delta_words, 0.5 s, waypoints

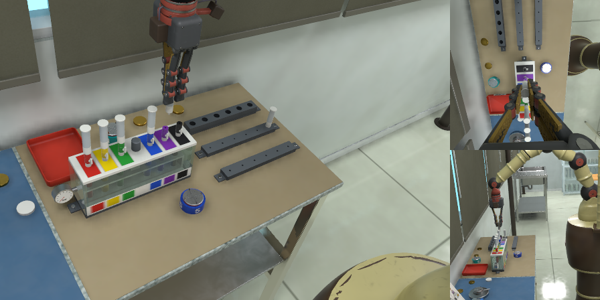R -24 528 701, 1 100 0, 58 0 -82, 13. Camera 782, 11 69 71, 99 -16 0

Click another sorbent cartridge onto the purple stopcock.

R left 5 down 22 near 4 tipaway 0 close 5
